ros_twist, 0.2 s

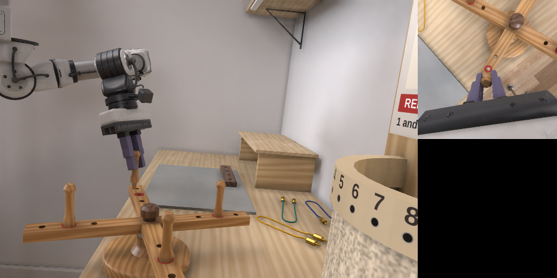R 474 -383 152, 18 -30 -94, -85 -52 0, 17. Base. Camera 247 -1033 331, 53 83 -16, 85 -52 9

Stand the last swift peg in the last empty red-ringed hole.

twist: {linear: {x: 0.014, y: -0.019, z: -0.008}, angular: {x: 0.00, y: 0.00, z: 0.00}}
gripper: {position: 0.000}
cmd_vel: {linear: {x: 0.000, y: 0.000}, angular: {z: 0.00}}
